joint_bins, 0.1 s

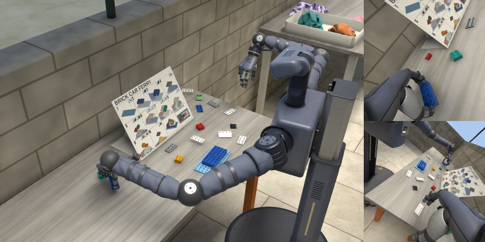R joints 48 100 -37 105 134 -86 -69, 357 -420 162, 0 0 -100, 18 98 0, 77, tips 15 1 125, 24 93 125, 6 93 125, -10 40 66, -21 39 60. L joints 69 53 -51 58 93 -75 -47, 643 423 54, 0 1 -100, -72 70 1, 57, tips 15 -12 124, 24 -84 125, 7 -84 125, -10 -40 62, -21 -40 56. Torso joints 505. Base. Camera -128 1362 1177, 36 -74 -57, -90 -44 0

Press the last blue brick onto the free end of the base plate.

128 128 128 128 128 128 128 205 128 128 128 128 128 128 128 128 128 128 128 128 128 128 128 127 132 126 140 139 121 116 113 128 128 128 128 128 128 128 128 128 128 128 127 128 128 128 128 128 128 128
